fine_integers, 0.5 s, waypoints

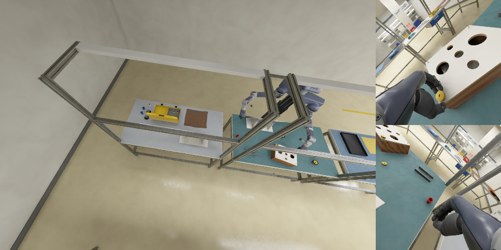R 590 -401 1062, 0 0 -100, 77 64 0, 0, tips 15 43 124, 24 50 125, 6 51 125, -10 41 60, -21 41 55. L 439 470 934, 0 0 -100, -96 -26 0, 27, tips 13 -25 124, 25 -68 126, 6 -68 125, -10 -43 56, -22 -42 51. Base. Camera 1861 -452 2566, -39 -26 -88, -65 76 6
58957,-40135,106245,13395,28411,-31,0,1506,4264,12370,2436,5050,12504,627,5128,12500,-972,4108,6031,-2137,4052,5486,43884,46988,93389,24960,-19029,38,2743,1328,-2523,12437,2479,-6767,12555,571,-6766,12466,-1027,-4294,5595,-2205,-4210,5074,0,0,0

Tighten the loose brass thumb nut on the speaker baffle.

58965,-40153,106214,13396,28410,-22,0,1569,4567,12270,2369,4853,12428,614,4952,12417,-972,4108,6031,-2137,4052,5485,43958,47050,93413,31134,-3892,18,2770,1357,-2499,12453,2384,-6803,12556,671,-6766,12566,-1027,-4094,6045,-2116,-3964,5659,-5,3,0
